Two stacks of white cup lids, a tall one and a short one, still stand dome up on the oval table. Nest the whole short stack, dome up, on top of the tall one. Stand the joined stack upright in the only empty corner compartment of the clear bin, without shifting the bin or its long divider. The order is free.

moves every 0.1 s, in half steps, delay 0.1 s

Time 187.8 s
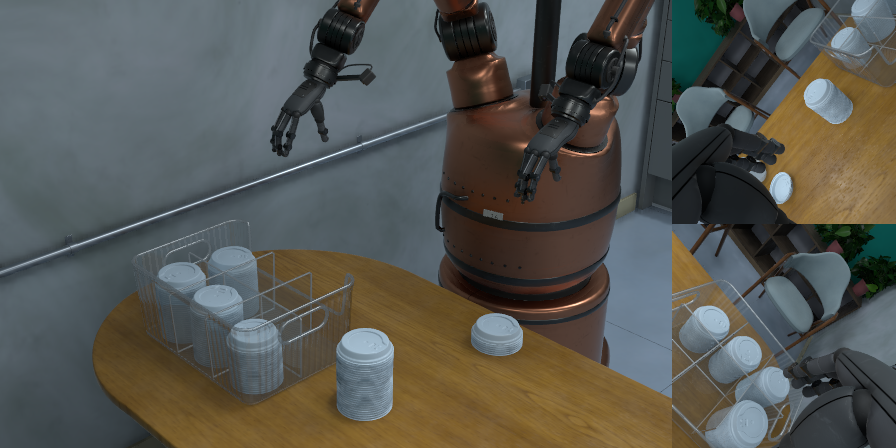C526 R484666678500600501427501432081t513490603i518589604m503590605r489590602e539581750 L584668634499600500574501568081t513510603i518411604m503411605r489410602e644573693

hold
Lt500501500i500498500
Lt500507497i500492496m500495498r500498499
Lt500514493i500486492m500490494r500492496
Lt499517489i500481487m500483488r500488493
Lt500515488i500485489m500487490r500482488
Lt499509492i500491491m500491493r500487490
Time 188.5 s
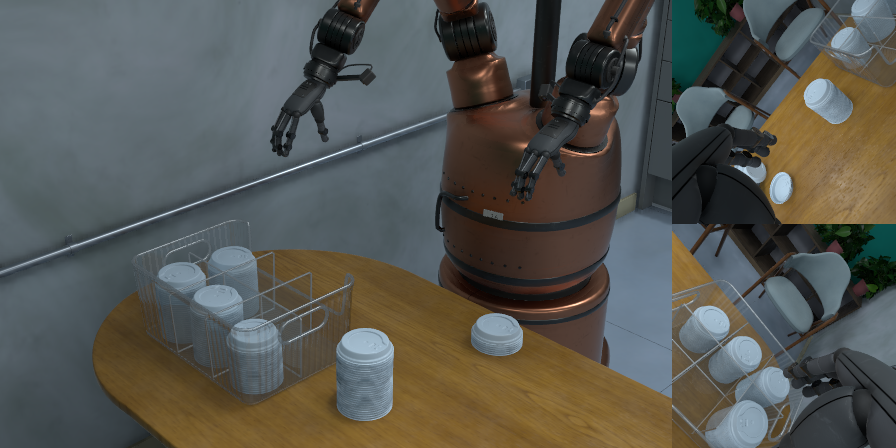C526 R484666678500600501427501432081t513490603i518589604m503590605r489590602e539581750 L584668634499600500574501568081t512525595i518396596m503398597r489401597e644573693

Lt501504495m500494495
Lr500497496
Lt501500500i500501501m500499500r500501500
L499506502500502500500t500496503m500501501r500502502
L498518503500508500500t500484510i500509506m500506503
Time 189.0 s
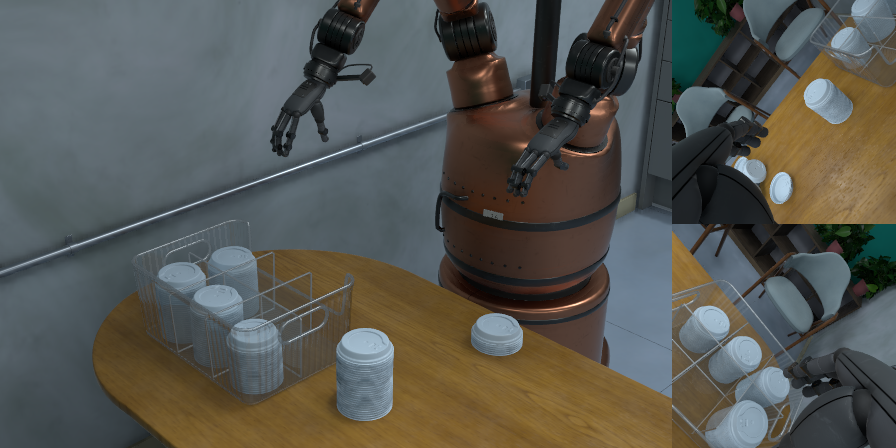C526 R484666678500600501427501432081t513490603i518589604m503590605r489590602e539581750 L584668634499600500574501568081t513531589i518391591m503390592r489391589e644573693

L493538507500516500500t500495504i500503502m500502501
L489560509500524500500t500483509i500511506m500506503
L485578511500530500500t500506497i500498499m500498500
L485588511500534500500t500508495i500496498m500498500
L484590513500536500500
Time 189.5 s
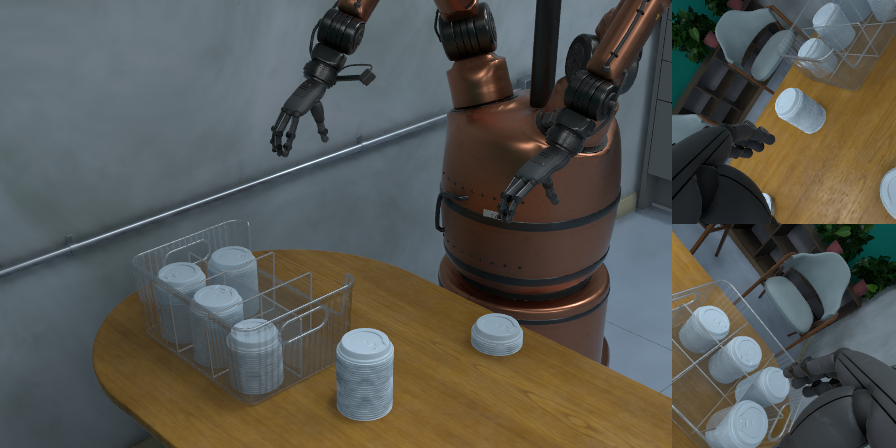C526 R484666678500600501427501432081t513490603i518589604m503590605r489590602e539581750 L581684636500600500586500551081t513520597i518398595m503394594r489392591e645580681

L484590513500536500500i500497498
L484590513500536500500
L482590515500536500500
L484590513500534500500
L484590513500534500500
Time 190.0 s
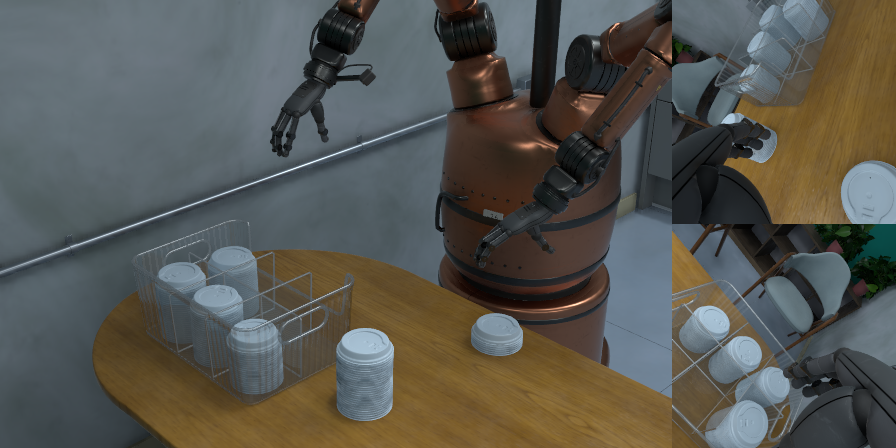C526 R484666678500600501427501432081t513490603i518589604m503590605r489590602e539581750 L576707640500600500598500522081t513529592i518393592m503392594r489392591e647602661

L484586513500534500500
L485580511500532500500
L489562509500526500500
L493540507500516500500
L498520503500508500500
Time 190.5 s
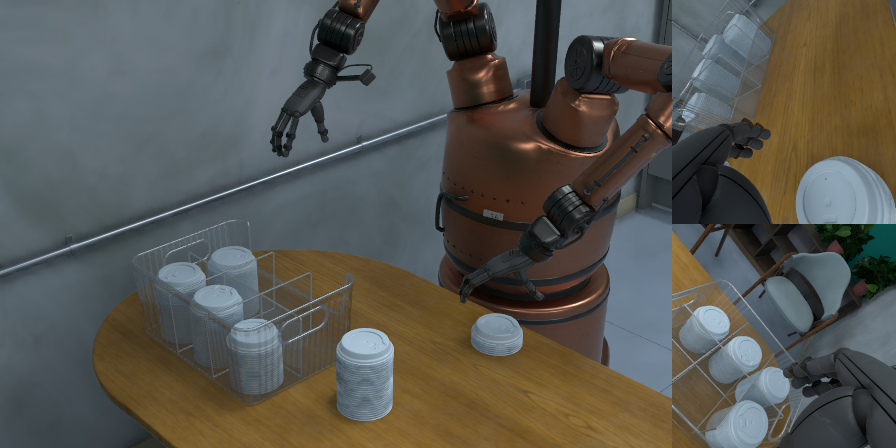C526 R484666677500600501427501432081t513490603i518589604m503590605r489590602e539581750 L572729643500600500600500491081t513529592i518393592m503392594r489392591e649628650

L499506502
hold
hold
hold
hold
L500508500t500496504i500505504m500505504r500505504
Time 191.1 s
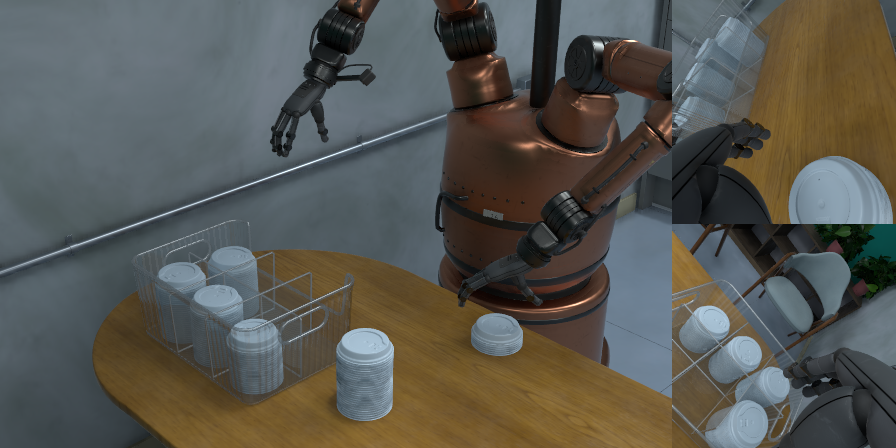C526 R484666678500600501427501432081t513490603i518589604m503590605r489590602e539581750 L572732644500600500599500488081t513529592i518393592m503392594r489392591e649631649

L500518500t500495504
L502532501r500504503
L500544503t500496501i500503501m500502500
L499546502t500484507i500510504m500506501
L499544502t500498501i500502501m500501500
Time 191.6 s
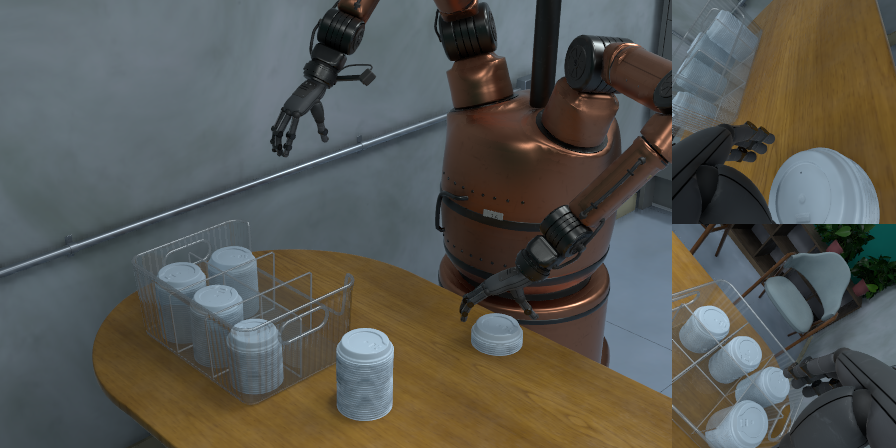C526 R484666678500600501427501432081t513490603i518589604m503590605r489590602e539581750 L572740644500600500599500488081t513523596i518399597m503398597r489397594e648637648

L500534500t500488506i500509504m500505502
L500522500t502472507i499517505m500509503
L502512501t500504498i500497499m500499500
Lt499514493i500489495m500494498
Lt499518490i500488494m500491497
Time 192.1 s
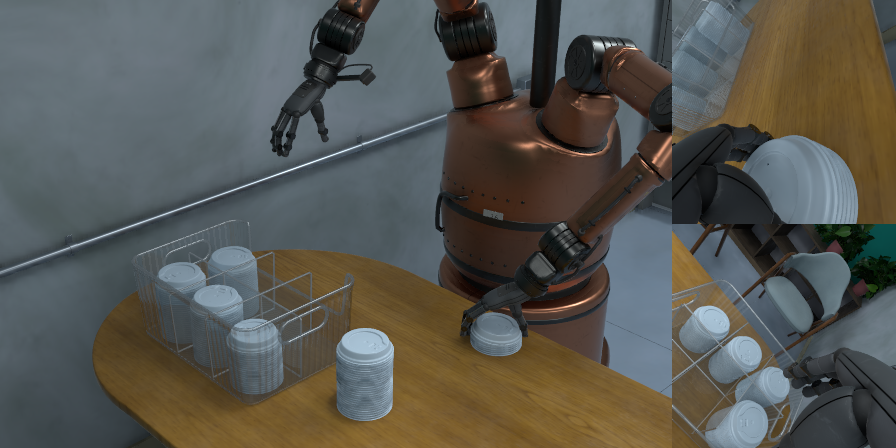C526 R484666678500600501427501432081t513490603i518589604m503590605r489590602e539581750 L572747644500600500599500488081t513509603i517407600m503405600r489397594e647643648

Lt500510495i500494497m500496499
Lt500500501i500504503m500504503r500506504
Lt500496503
Li500507504m500505503r500506504
Lt500496502i500506504m500505503r500506503
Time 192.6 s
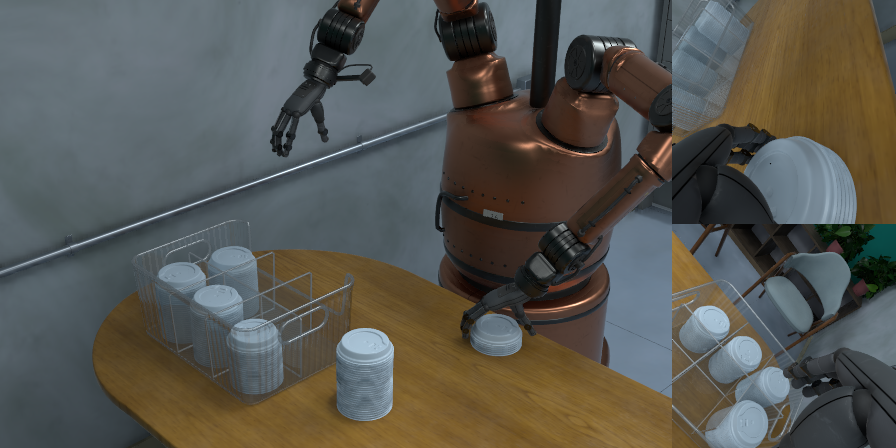C526 R484666678500600501427501432081t513490603i518589604m503590605r489590602e539581750 L572747644500600500599500488081t513522597i517401599m503402600r489402598e647644648

Li500505503m500504503r500506503
Lt500497502i500505503m500504503r500505503
Lt500497502i500507504m500505503r500504502
Lt500497502m500506502r500505501
Lt500495502i500506502m500506501r500505501
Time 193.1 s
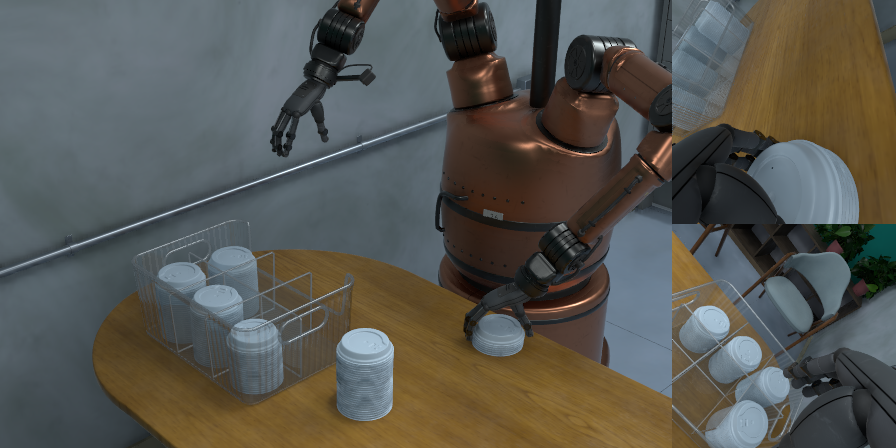C526 R484666678500600501427501432081t513490603i518589604m503590605r489590602e539581750 L572747644500600500599500488081t513517600i517409604m503408604r490409602e647644648

Li500501500m500505500r500506500
Lt500497501i500499500m500506500r500506500
Lt500496501i500501500m500501500
Lt500493502i500504501m500501500r500501500
Lm500501501r500501500
Lt499494502
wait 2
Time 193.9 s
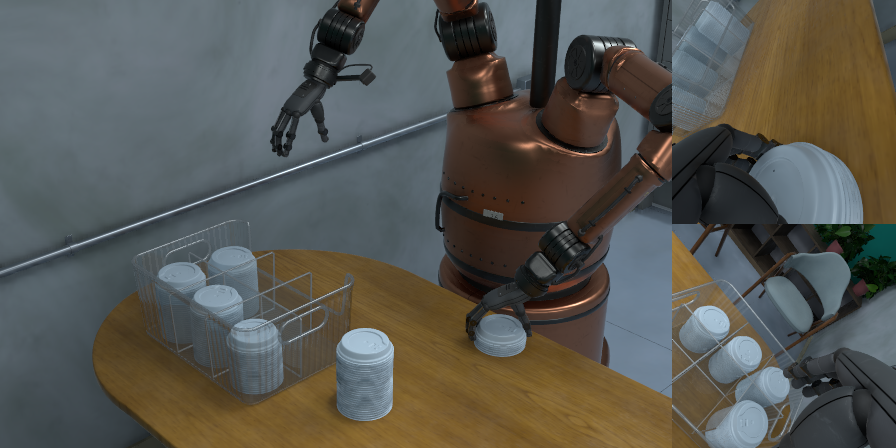C526 R484666678500600501427501432081t513490603i518589604m503590605r489590602e539581750 L572747644500600500599500488081t513516601i518411604m503413605r489416602e647643648

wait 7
Lt499495501r501503501
hold
hold
L504500501r500501500
L511500498
L521500495
L529502493
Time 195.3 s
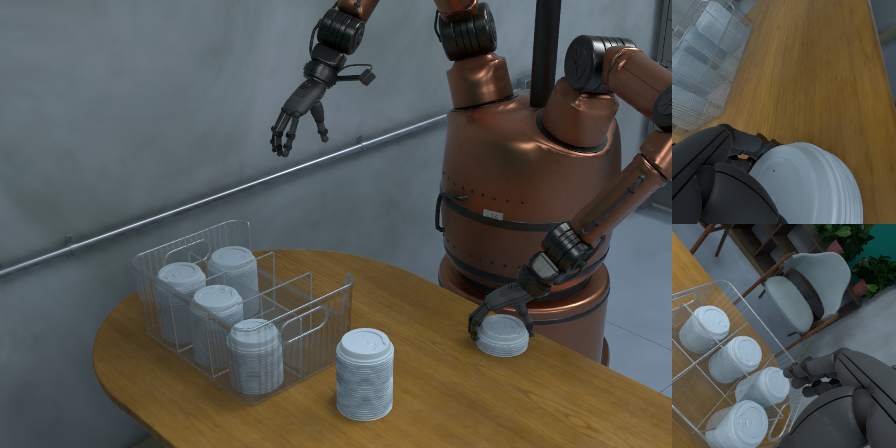C526 R484666678500600501427501432081t513490603i518589604m503590605r489590602e539581750 L573747644500600500599500488081t513516601i518411604m503413605r490416602e648644648

L536500494
L543500494
L545500492
L545500492
L546502490
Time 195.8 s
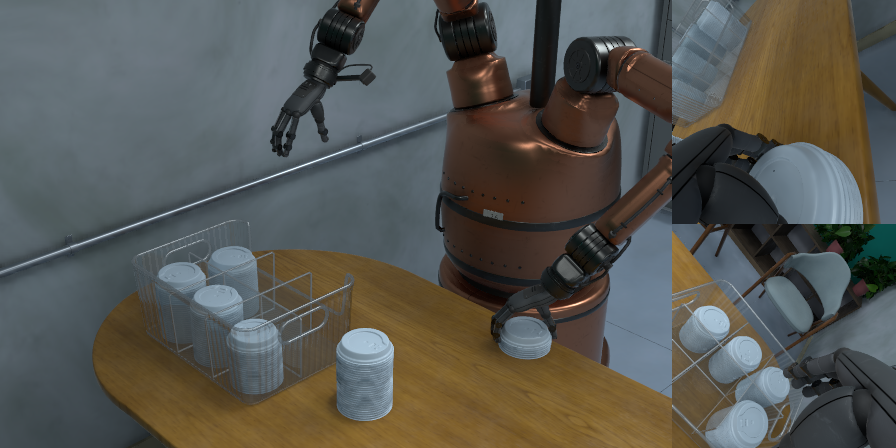C526 R484666678500600501427501432081t513490603i518589604m503590605r489590602e539581750 L584747642500600500599500488081t513515601i518411604m503413605r490415602e659645651

L545500492
L540500491
L533502494
L522500496
L514500498
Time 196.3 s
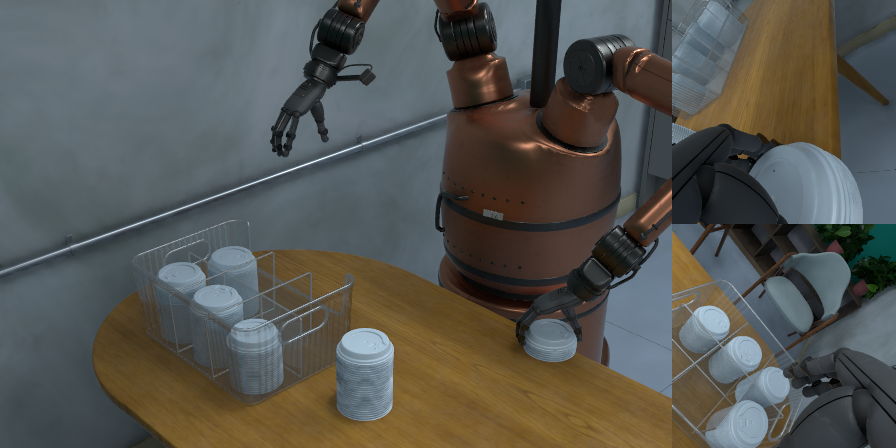C526 R484666678500600501427501432081t513490603i518589604m503590605r489590602e539581750 L594747639500600500599500488081t513515601i518411604m503413605r490415602e669648657

hold
L503500500
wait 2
L503502500
hold
L507500500
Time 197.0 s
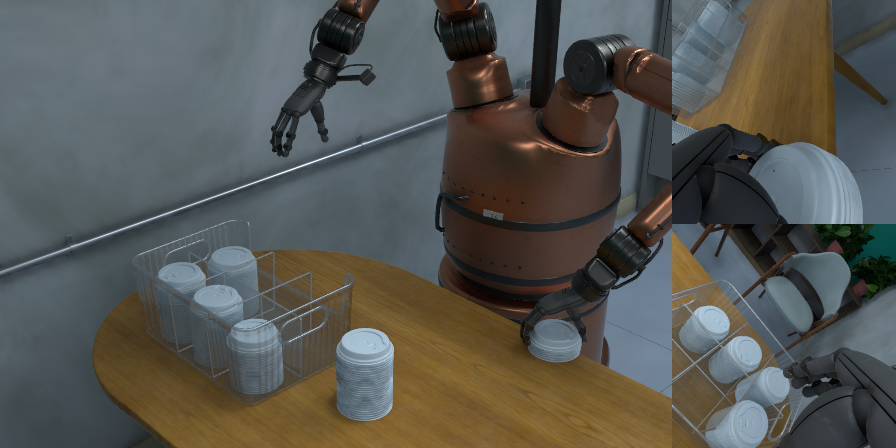C526 R484666678500600501427501432081t513490603i518589604m503590605r489590602e539581750 L596747639500600500599500488081t513515601i518412604m503413605r490415602e671648658

L510500500
L508500499
hold
L503500500
hold
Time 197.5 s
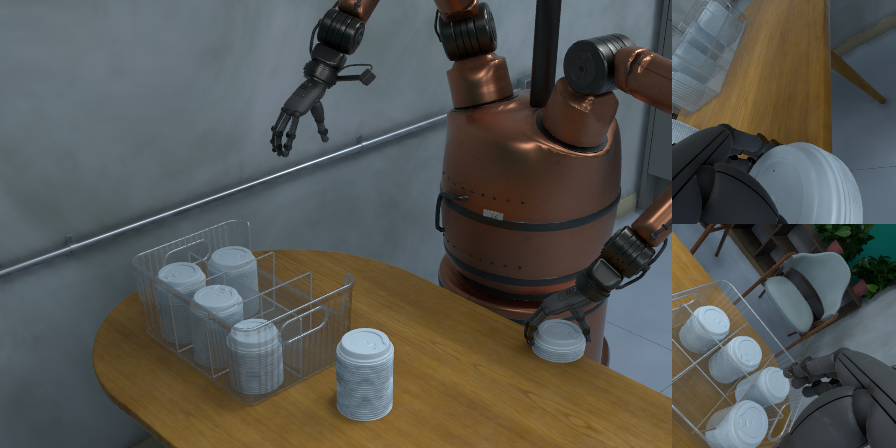C526 R484666678500600501427501432081t513490603i518589604m503590605r489590602e539581750 L598747639500600500599500488081t513515601i518412604m503413605r490415602e672648659

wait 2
Lt499498501i500502501m500501500
Lt500501500i500499500m500501500r500501500
Lt500502499i500498499m500498500r500498500
Lt499503498i500496498m500495499r500496500
Lt500507495i500487492m500485493r500484494
Lt501510492i500484489m500486492r500486494
Lt498506495i500487491r500488494
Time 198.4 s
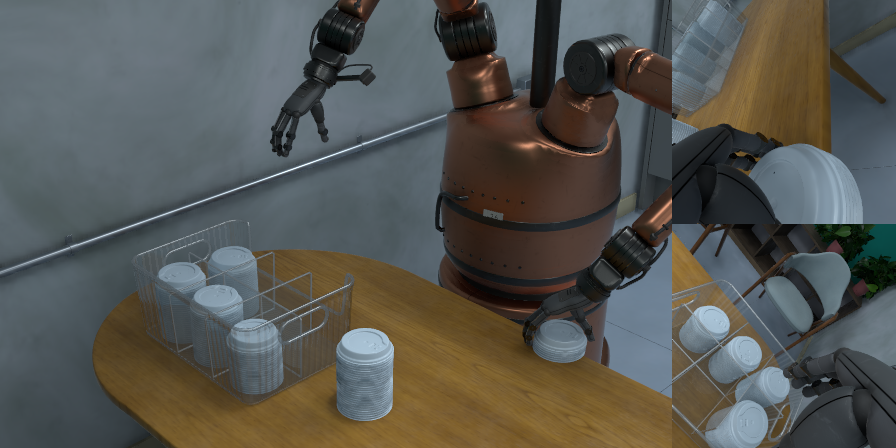C526 R484666678500600501427501432081t513490603i518589604m503590605r489590602e539581750 L598747639500600500599500488081t512522597i518406602m503404602r489406599e672648659

Lt500500499i500496495r500494496
L500500500t500497502i500500499m500499499
Li500501501
hold
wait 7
L500492500t500505496i500495496m500495496r500495496
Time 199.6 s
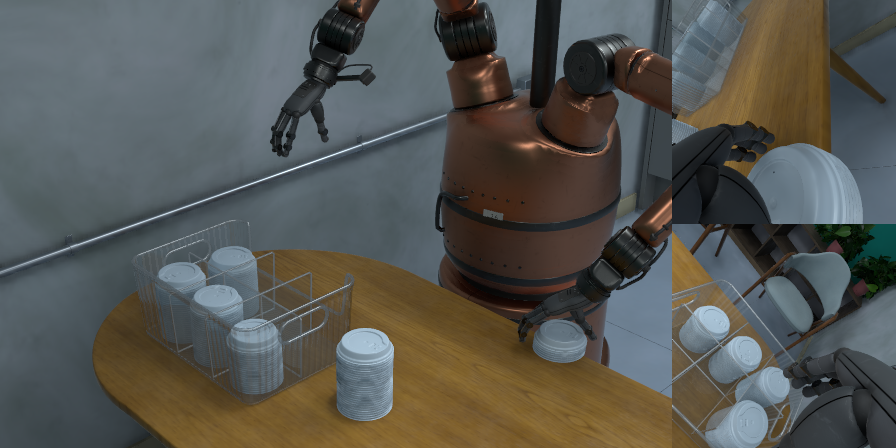C526 R484666678500600501427501432081t513490603i518589604m503590605r489590602e539581750 L598747639500600500599500488081t513524596i518398596m503397597r489397594e672648659

L500482500
L499466502r500496497
L499454502e508470506
L500448500
L502450501
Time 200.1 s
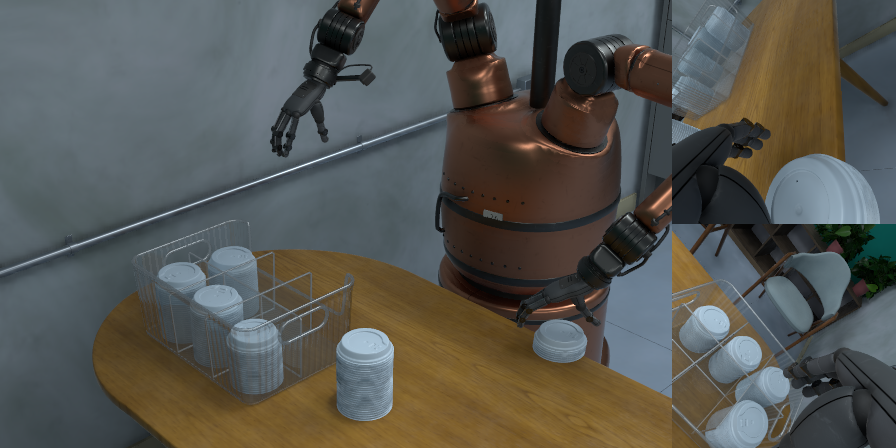C526 R484666678500600501427501432081t513490603i518589604m503590605r489590602e539582750 L598739639500600500599500488081t512528592i518393592m503392593r489392590e673643659

L500460500
L500476500
hold
L500498500
hold
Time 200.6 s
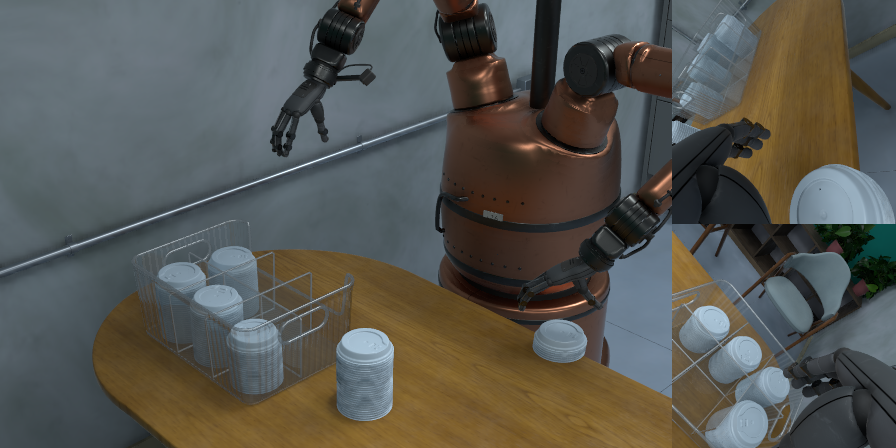C526 R484666678500600501427501432081t513490603i518589604m503590605r489590602e539582750 L598732639500600500599500488081t512528592i518393592m503392593r489392590e675636661

hold
Rt504502501i500502499
Rt528520501i501511495m500507499r500503499
Rt548546491i503519490m500518495r499510496
Rt545568474i504528480m500527490r497520490
Rt515575461m500526487r497523486
Rt489558466m500519488r497518488
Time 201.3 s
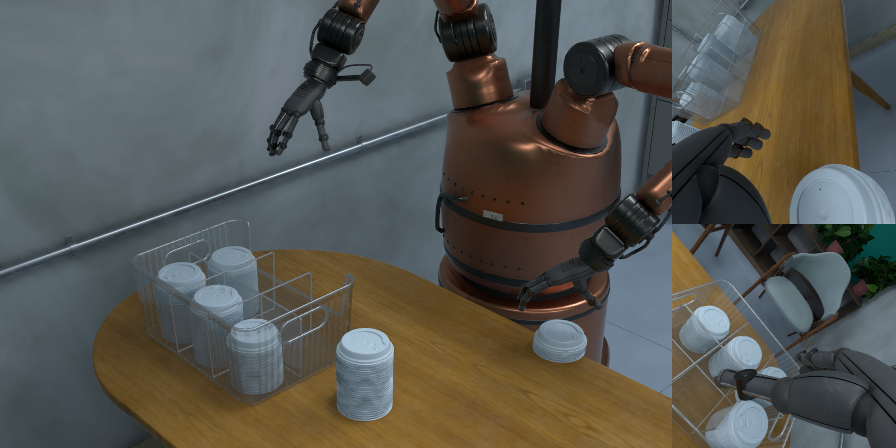C526 R484666678500600501427501432057t565541590i521610592m503612599r488604596e539582750 L598732639500600500599500488081t512528592i518393592m503392593r489392590e675636661

Rt481533481m500510492r498512489
Rt490511494i501501498
Rt495502500i500488507m501493505r500500499
Rt501498502i498468508m501472512r501484510
Rt500498503i498458502m501455508r503462512
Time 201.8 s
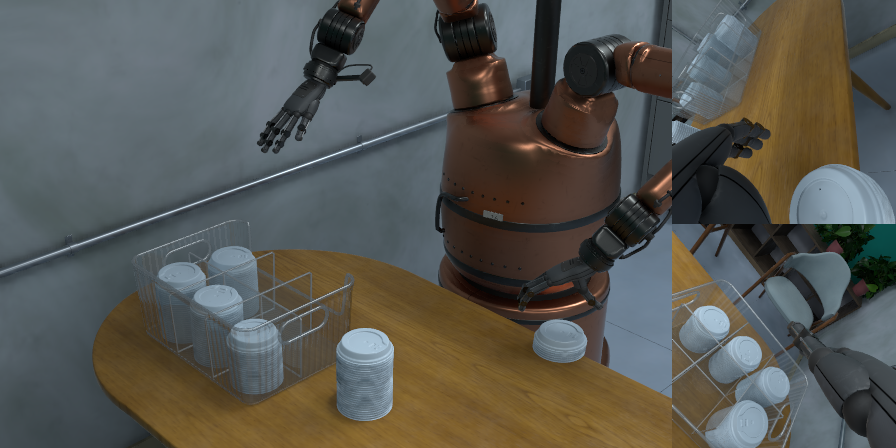C526 R484666678500600501427501432018t551584564i522609592m504621593r485619584e539582750 L598732639500600500599500488081t512528592i518393592m503392593r489392590e675636661

Rt502497502i498467495m500456498r503455504
Rt503497502m500474494r502464495
Ri500493496
Rm500496498r500493497
Rt501499500
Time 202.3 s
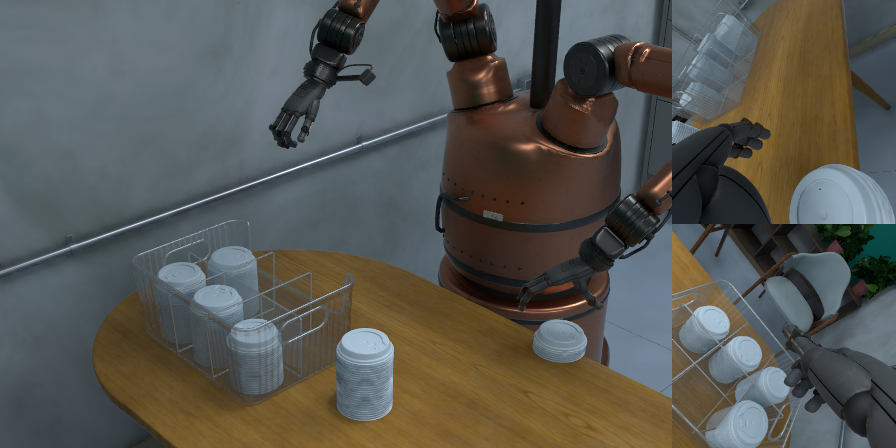C526 R484666678500600501427501432000t554581567i519568589m504573595r489567589e539582750 L598732639500600500599500488081t512528592i518393592m503392593r489392590e675636661

Rt514491494
Rt514493491
Rt516490490
Rt519485491
Rt519481492
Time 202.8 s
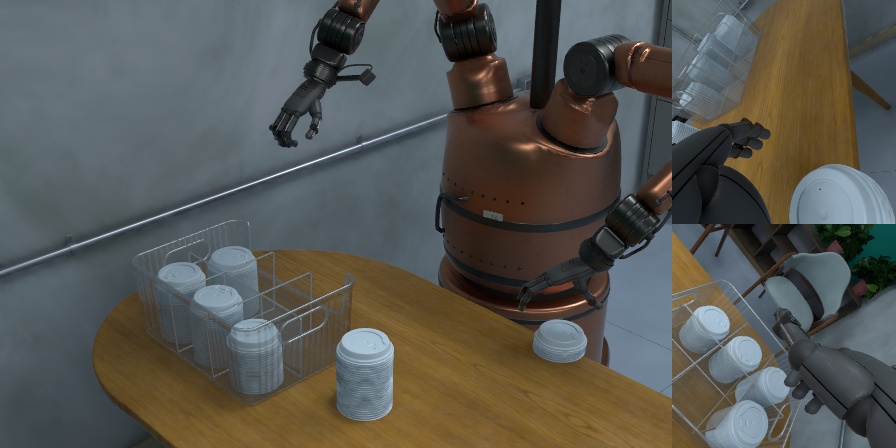C526 R484666678500600501427501432000t569572558i520568588m504571594r489566589e539582750 L598732639500600500599500488081t512528592i518393592m503392593r489392590e675636661

Rt518479492
Rt515478491
Rt513477490
hold
hold
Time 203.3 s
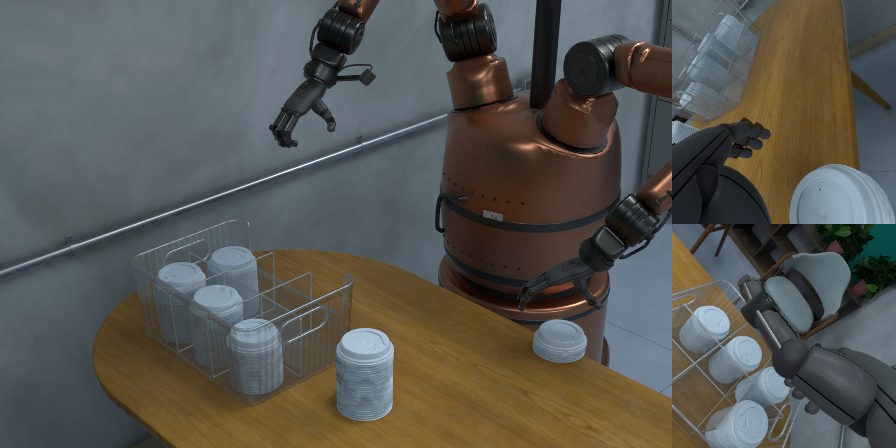C526 R484666678500600501427501432015t594541545i520568588m504571594r489566589e539582750 L598732639500600500599500488081t512528592i518393592m503392593r489392590e675636661

Rt508474489
Rt507469486
Rt504470486
Rt500482490
Rt499491495
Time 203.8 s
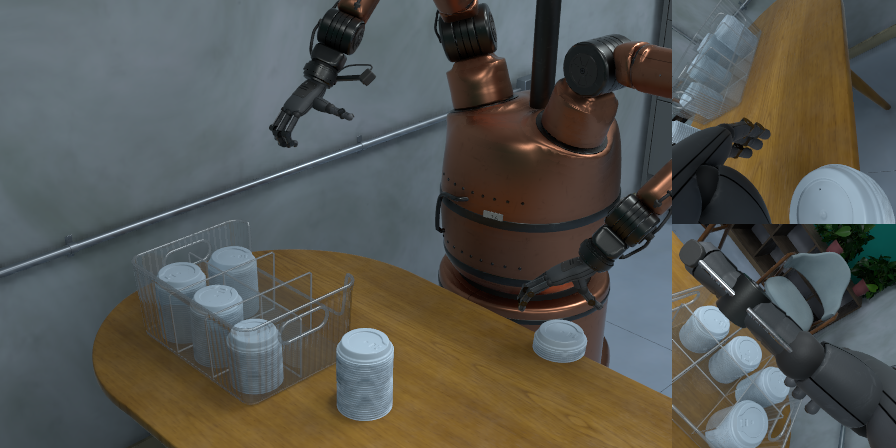C526 R484666678500600501427501432048t604508531i520568588m504571594r489566589e539582750 L598732639500600500599500488081t512528592i518393592m503392593r489392590e675636661

hold
hold
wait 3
Re511496491
hold
Re516500487
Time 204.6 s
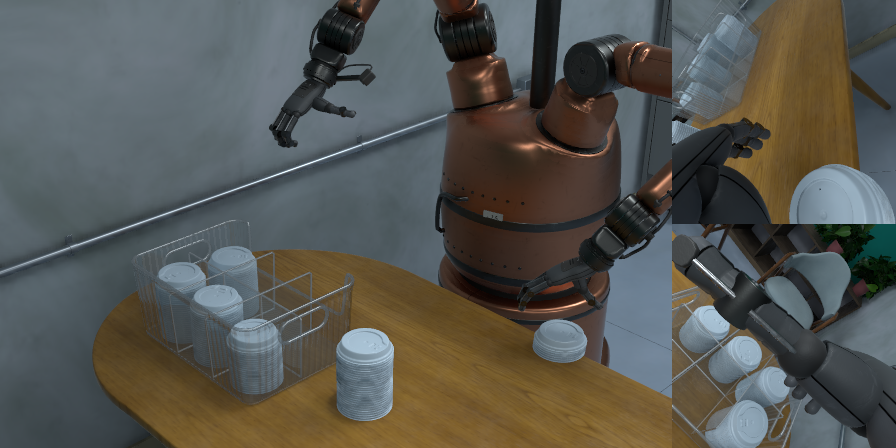C526 R484666678501600501427501432053t603503528i520568588m504571594r489566589e540581750 L598732639500600500599500488081t512528592i518393592m503392593r489392590e675636661

R503504502498504499500 L499498502
R516508499492510494500 L494492498500498500500
R526518498488518489500 L487488494500496500500
R531526497484524484500 L478482490500494500500
R538530495481526485500 L469474485500490500500
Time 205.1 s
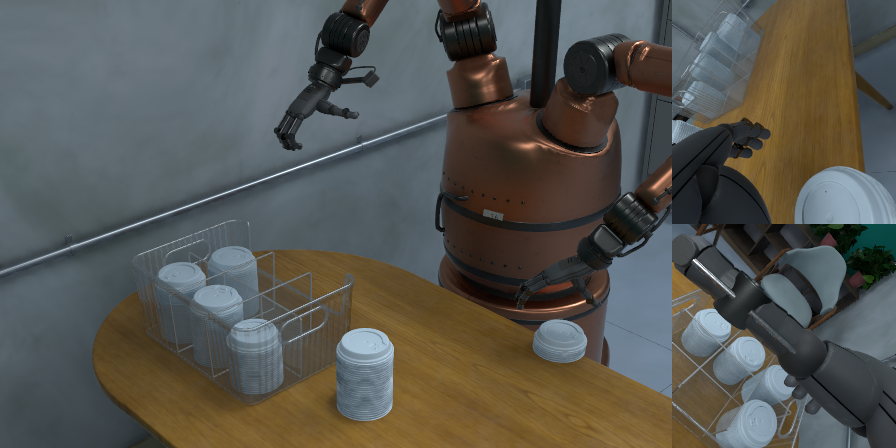C526 R487668677505600495422501438053t603503528i520568588m504571594r489566589e544581747 L597730638500600500599500489081t512528592i518393592m503392593r489392590e673635660

R539532496480528483500 L458464480500486500500
R539532496480528483500 L451458476500484500500
R538532498481528482500 L448456473498482499500
R539530496481528482500 L445454474500482500500
R539530496480526483500 L445454474500482500500
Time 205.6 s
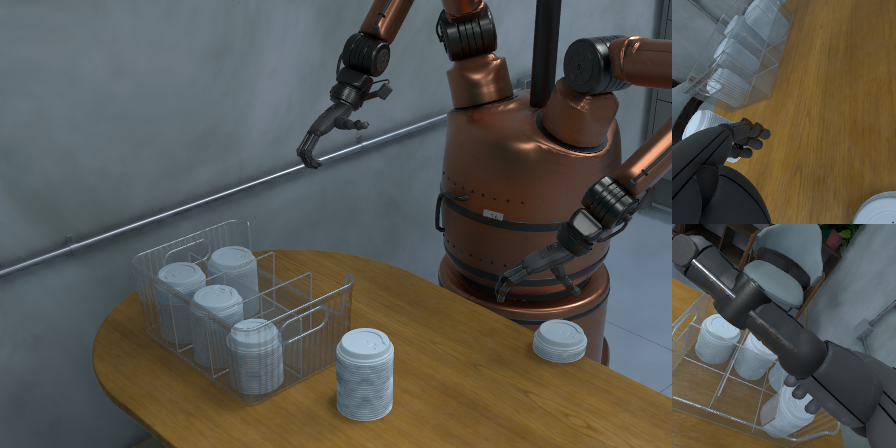C526 R497676675515596477409504458053t603503528i520568588m504571594r489566589e550582743 L586722633500600500600500501081t512528592i518393592m503392593r489392590e663625656

R541532497481526485500 L445456474499482502500
R541532497483528483500 L442458474499482502500
R539532496481528482500 L442464472500480500500
R539532496480528483500 L440468470500480500500
R541532497480528483500 L437470471498480499500
